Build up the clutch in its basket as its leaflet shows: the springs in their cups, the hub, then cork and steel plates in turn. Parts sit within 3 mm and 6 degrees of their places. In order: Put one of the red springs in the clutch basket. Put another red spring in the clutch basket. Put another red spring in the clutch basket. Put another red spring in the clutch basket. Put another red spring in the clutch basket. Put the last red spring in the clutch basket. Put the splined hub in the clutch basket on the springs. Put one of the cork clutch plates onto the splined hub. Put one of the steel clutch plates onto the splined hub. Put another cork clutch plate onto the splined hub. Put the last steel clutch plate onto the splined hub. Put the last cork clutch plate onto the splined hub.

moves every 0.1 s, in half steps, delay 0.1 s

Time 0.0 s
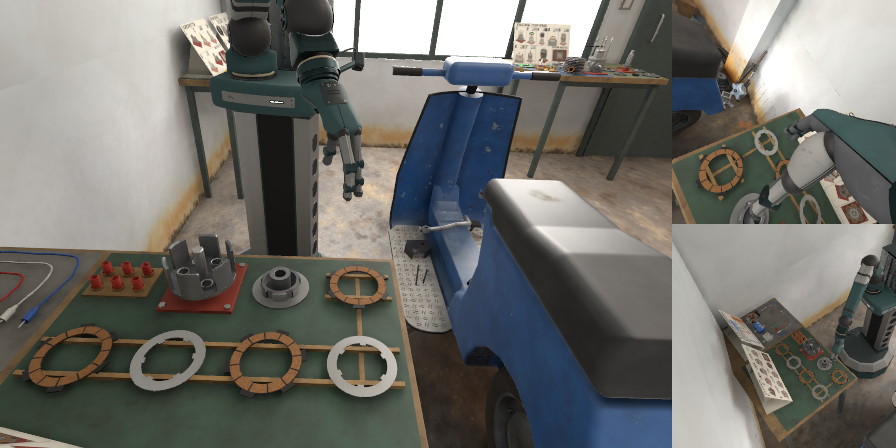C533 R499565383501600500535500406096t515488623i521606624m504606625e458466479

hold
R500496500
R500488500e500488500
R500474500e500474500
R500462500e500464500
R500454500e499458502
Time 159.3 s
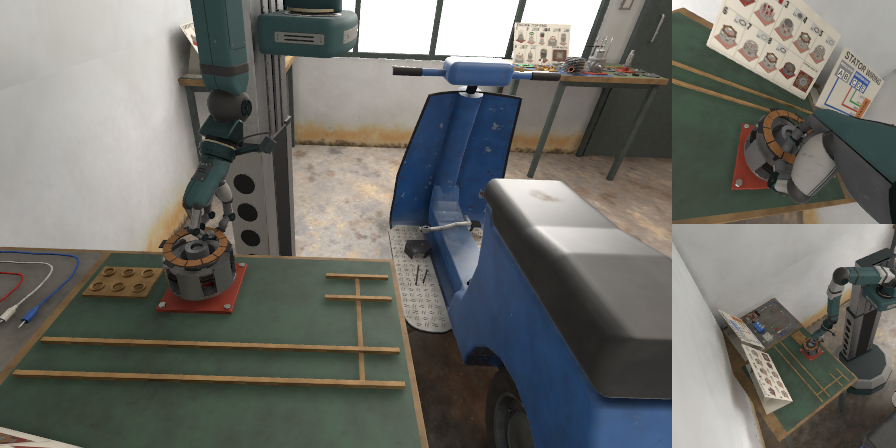C533 R443602392511599496448502415009t517530607i518563609m506545563e453462429

Rt499496500m500499506
Rt500499499
Ri500500499m500500506
Rm500500506
hold
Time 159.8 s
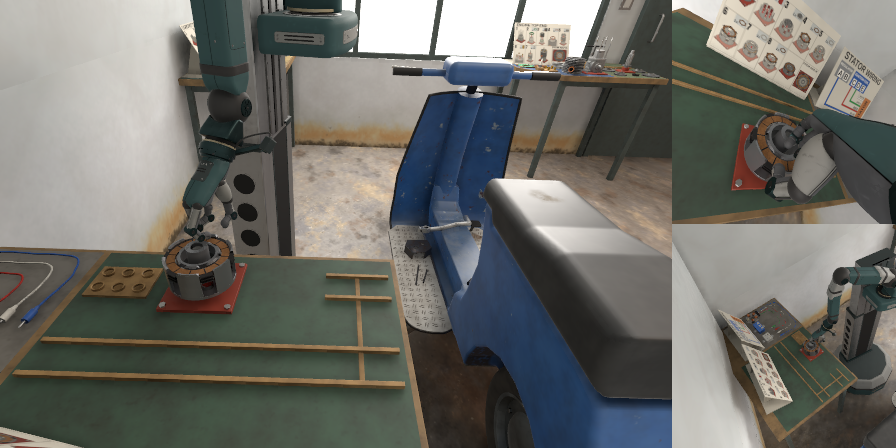C533 R443602392511599496448502415015t517525607i517569608m506544570e453462429

Rm500500503
hold
hold
R500490500
R500476500
R500462500
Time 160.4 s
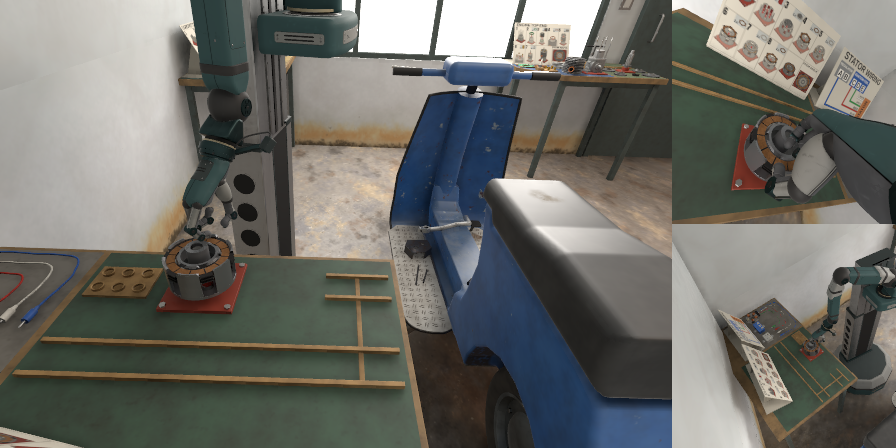C533 R443600392511599496448502415015t517526607i517568607m506543574e453459430

R500456500
R502462501
R502474501
R500486500
hold
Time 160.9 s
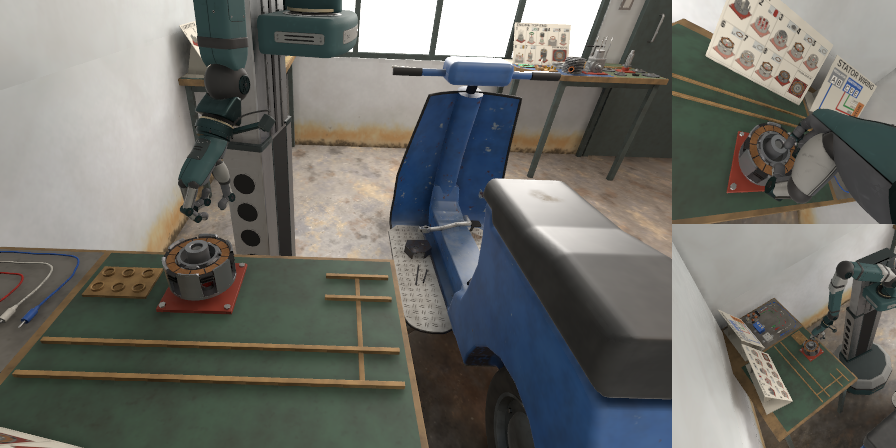C533 R443591392511599495448502415015t517526607i517568607m506543574e454451433

hold
hold
hold
R504488505495500504500t498488502i498512503
R506476512490498507500t498485510i498520515
R506470515486496509500t499477516i499532516
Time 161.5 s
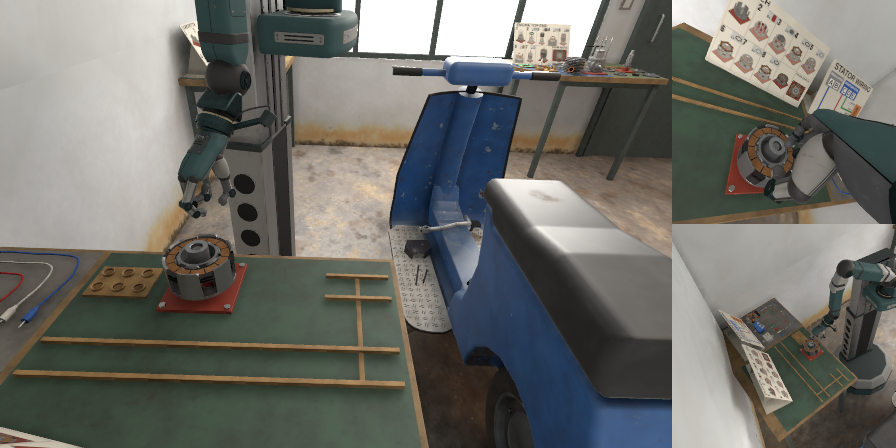C533 R444588393509599492449497414029t516517610i515579614m506543574e455450434

R508466516484496511500t500472513i500524511
R507466518484496511500t502478507
R507466518484496511500t500488501i500505500
R508468516484496511500t499496499
R506468515484496511500
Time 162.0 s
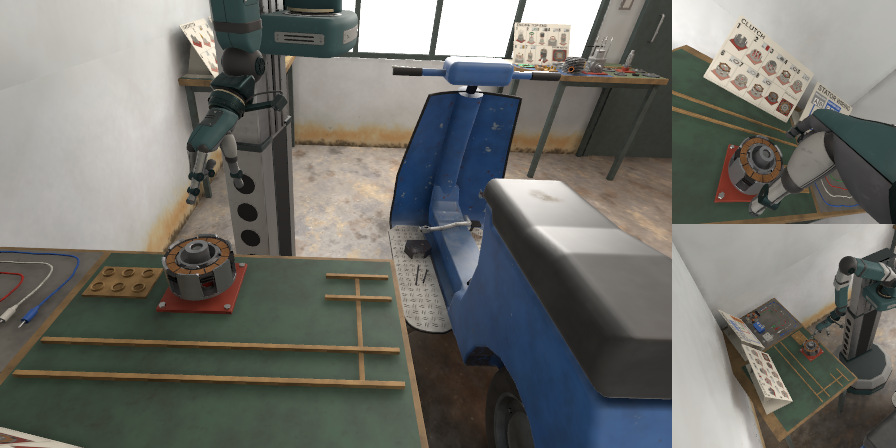C533 R445579397499597477453479414070t516489624i515604624m506543574e456445437

R508470513486496512500
R506476512488496509500
R502488507494498505500
hold
R500500500
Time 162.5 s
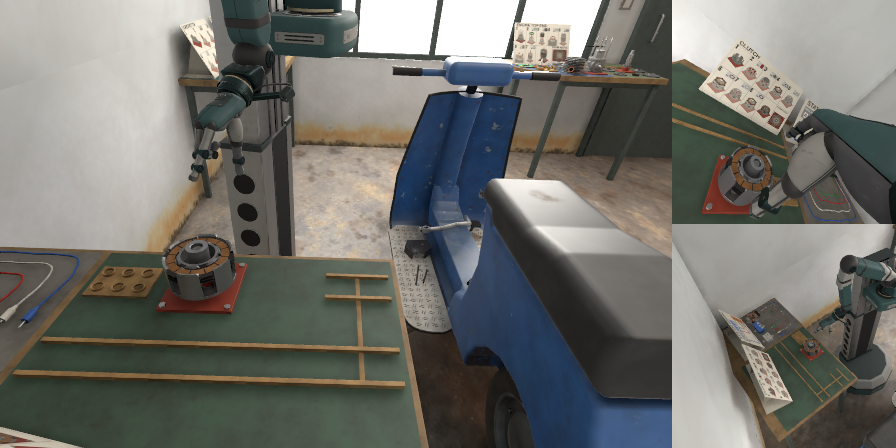C533 R446573399493595469457469415070t515488623i515604624m506543574e456444437

hold
hold
hold
hold
hold
